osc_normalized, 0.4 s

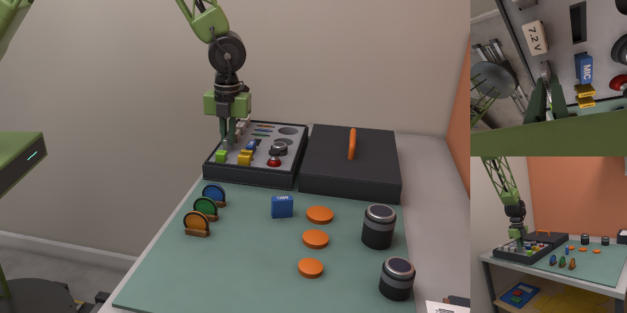R 752 87 887, 0 0 -100, 98 -21 0, 10. Base. Camera 834 -883 1332, -6 90 -44, 100 6 -1

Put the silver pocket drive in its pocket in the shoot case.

[-0.001, 0.000, -0.077, 0.000, 0.000, 0.000, 1.00, 0.000, 0.000, 0.000]
